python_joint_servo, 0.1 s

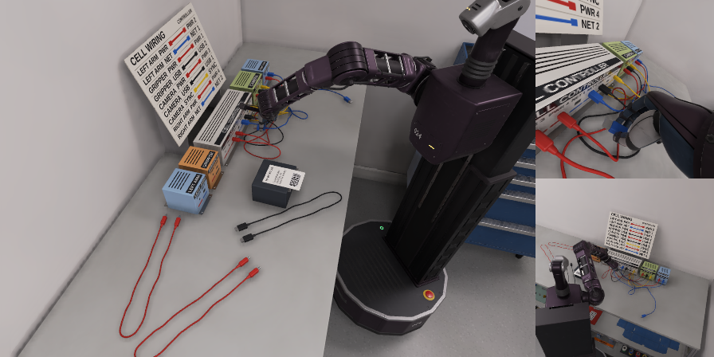R joints 117 -12 146 89 -4 39 -62, 495 -357 73, 16 -9 -98, -51 -86 0, 10, tips 12 27 105, 20 49 106, 5 51 105, -8 35 47, -18 35 43. Torso joints 633. Base. Camera 795 551 831, -23 -64 -73, -94 34 0
arm.servo_j([2.040, -0.208, 2.545, 1.561, -0.070, 0.687, -1.078])
arm.gripper.move(0.010)
arm.move_thumb(0.012, 0.027, 0.105)
arm.move_index(0.020, 0.049, 0.106)
arm.move_middle(0.005, 0.051, 0.105)
arm.move_ring(-0.008, 0.035, 0.047)
arm.move_little(-0.018, 0.035, 0.043)
torso.move(0.633)
base.move(0.000, 0.000, 0.000)

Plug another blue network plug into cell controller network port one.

arm.servo_j([1.955, -0.133, 2.553, 1.367, -0.087, 0.820, -1.014])
arm.gripper.move(0.000)
arm.move_thumb(0.014, 0.042, 0.100)
arm.move_index(0.019, 0.041, 0.104)
arm.move_middle(0.005, 0.046, 0.102)
torso.move(0.634)
